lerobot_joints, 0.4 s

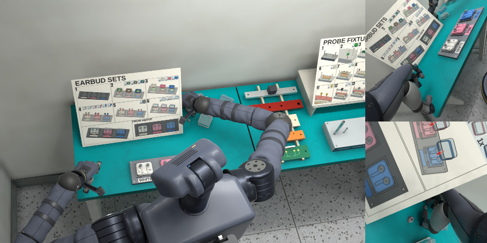R joints 56 47 -83 86 33 -45 39, 608 -269 -3, 6 -20 -98, 95 30 0, 9, tips 17 29 106, 18 64 107, 6 43 74, -10 40 66, -21 40 59. L joints 12 65 -36 128 52 -52 8, 400 215 78, 0 0 -100, -74 67 0, 32, tips 16 -14 108, 16 -79 109, 6 -43 74, -10 -40 66, -21 -39 60. Torso joints 732. Base. Camera -299 273 1659, 44 -26 -86, -39 -92 7
{"right_j1.pos": 55.9, "right_j2.pos": 47.0, "right_j3.pos": -82.6, "right_j4.pos": 85.8, "right_j5.pos": 33.4, "right_j6.pos": -44.5, "right_j7.pos": 38.6, "right_grip.pos": 10, "right_thumb_x.pos": 17.3, "right_thumb_y.pos": 29.4, "right_thumb_z.pos": 106.4, "right_index_x.pos": 17.6, "right_index_y.pos": 64.4, "right_index_z.pos": 107.4, "right_middle_x.pos": 5.9, "right_middle_y.pos": 43.0, "right_middle_z.pos": 73.9, "right_ring_x.pos": -9.6, "right_ring_y.pos": 40.5, "right_ring_z.pos": 66.2, "right_little_x.pos": -21.3, "right_little_y.pos": 39.6, "right_little_z.pos": 59.3, "left_j1.pos": 11.9, "left_j2.pos": 65.3, "left_j3.pos": -35.8, "left_j4.pos": 128.2, "left_j5.pos": 52.5, "left_j6.pos": -51.8, "left_j7.pos": 8.4, "left_grip.pos": 33, "left_thumb_x.pos": 15.8, "left_thumb_y.pos": -14.4, "left_thumb_z.pos": 108.1, "left_index_x.pos": 15.5, "left_index_y.pos": -79.5, "left_index_z.pos": 108.9, "left_middle_x.pos": 6.4, "left_middle_y.pos": -43.4, "left_middle_z.pos": 74.2, "left_ring_x.pos": -10.1, "left_ring_y.pos": -40.3, "left_ring_z.pos": 66.0, "left_little_x.pos": -21.4, "left_little_y.pos": -39.1, "left_little_z.pos": 59.6, "t1.pos": 731.8, "forward.pos": 0.0, "left.pos": 0.0, "turn_left.pos": 0.0}

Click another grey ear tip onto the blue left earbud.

{"right_j1.pos": 55.9, "right_j2.pos": 47.2, "right_j3.pos": -82.6, "right_j4.pos": 86.3, "right_j5.pos": 33.5, "right_j6.pos": -44.9, "right_j7.pos": 38.7, "right_grip.pos": 2, "right_thumb_x.pos": 17.3, "right_thumb_y.pos": 33.9, "right_thumb_z.pos": 106.4, "right_index_x.pos": 17.7, "right_index_y.pos": 58.1, "right_index_z.pos": 107.6, "right_middle_x.pos": 5.8, "right_middle_y.pos": 43.1, "right_middle_z.pos": 74.2, "right_ring_x.pos": -9.6, "right_ring_y.pos": 40.5, "right_ring_z.pos": 66.3, "right_little_x.pos": -21.2, "right_little_y.pos": 39.6, "right_little_z.pos": 59.4, "left_j1.pos": 11.9, "left_j2.pos": 65.3, "left_j3.pos": -35.7, "left_j4.pos": 128.3, "left_j5.pos": 52.5, "left_j6.pos": -51.8, "left_j7.pos": 8.4, "left_grip.pos": 33, "left_thumb_x.pos": 15.7, "left_thumb_y.pos": -14.2, "left_thumb_z.pos": 108.2, "left_index_x.pos": 15.7, "left_index_y.pos": -79.1, "left_index_z.pos": 108.5, "left_middle_x.pos": 6.4, "left_middle_y.pos": -43.4, "left_middle_z.pos": 74.3, "left_ring_x.pos": -10.2, "left_ring_y.pos": -40.3, "left_ring_z.pos": 66.1, "left_little_x.pos": -21.2, "left_little_y.pos": -39.3, "left_little_z.pos": 59.2, "t1.pos": 731.6, "forward.pos": 0.0, "left.pos": 0.0, "turn_left.pos": 0.0}
